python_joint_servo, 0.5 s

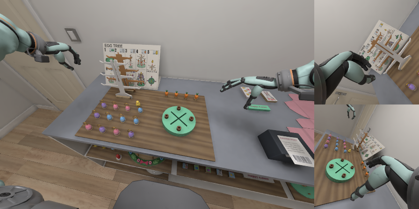R joints 52 81 -29 109 135 -67 7, 471 -222 232, -6 32 -95, 64 74 21, 81, tips 13 -10 103, 20 89 104, 6 90 105. L joints 28 88 11 109 100 -88 43, 495 431 310, 25 12 -96, -96 13 -24, 22, tips 13 -22 105, 20 -57 105, 5 -56 105. Torso joints 242. Base. Head 10 41. Camera 141 15 516, 66 13 -74, 16 -99 -2
right.servo_j([0.915, 1.422, -0.509, 1.901, 2.349, -1.172, 0.126])
right.gripper.move(0.081)
right.move_thumb(0.013, -0.010, 0.103)
right.move_index(0.020, 0.089, 0.104)
right.move_middle(0.006, 0.090, 0.105)
left.servo_j([0.488, 1.533, 0.195, 1.902, 1.754, -1.533, 0.747])
left.gripper.move(0.022)
left.move_thumb(0.013, -0.022, 0.105)
left.move_index(0.020, -0.057, 0.105)
left.move_middle(0.005, -0.056, 0.105)
torso.move(0.242)
base.move(0.000, 0.000, 0.000)
head.move(0.167, 0.709)

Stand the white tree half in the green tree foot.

right.servo_j([0.910, 1.423, -0.507, 1.902, 2.350, -1.169, 0.122])
right.move_middle(0.005, 0.090, 0.105)
left.servo_j([1.197, 1.211, -0.469, 1.642, 1.550, -1.829, 0.915])
left.move_index(0.021, -0.057, 0.105)
